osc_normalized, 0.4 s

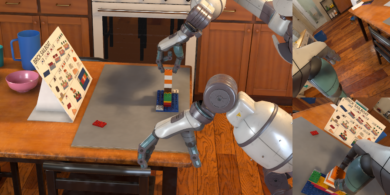R 638 -160 176, 0 0 -100, 100 -3 0, 15, tips 22 33 153, 24 82 155, 9 56 78. L 621 594 229, 0 0 -100, -100 0 0, 119, tips 21 13 152, 30 -130 154, 6 -130 154. Base. Camera 632 1672 969, 5 -89 -45, -100 -6 1

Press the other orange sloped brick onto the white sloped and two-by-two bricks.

[-0.002, -0.003, 0.054, 0.000, 0.000, 0.000, 0.64, 0.000, -0.041, 0.001, -0.006, 0.038, 0.001, 0.000, -0.006, 0.032, 0.000, 0.000, 0.000, 0.000, 0.000, 0.000, -1.00, 0.000, 0.000, 0.000, 0.000, 0.000, 0.000, 0.000, 0.000, 0.000, 0.000, 0.000, 0.000]
